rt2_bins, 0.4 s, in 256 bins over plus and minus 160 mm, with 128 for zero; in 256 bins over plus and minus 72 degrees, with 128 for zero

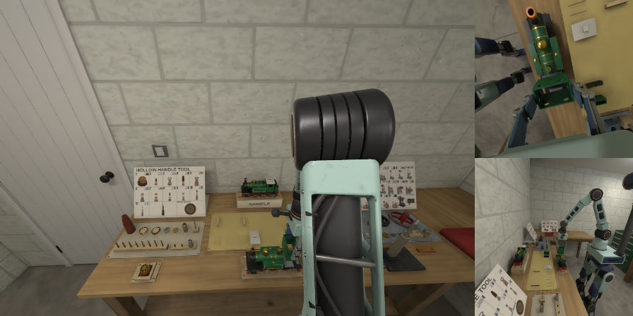R 395 -97 147, 1 -1 -100, 100 1 1, 71. Base. Camera 9 132 761, 88 -3 -48, -3 -100 0

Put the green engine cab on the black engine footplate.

0 126 128 106 128 128 128 145 128 128 128
